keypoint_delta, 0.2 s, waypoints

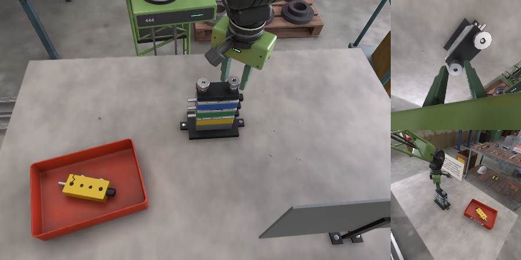R 100 467 421, 0 100 0, -86 0 51, 36. Base. Camera 638, 3 85 53, 100 -3 0

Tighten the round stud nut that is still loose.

R500500500507500518493500481 B500500500
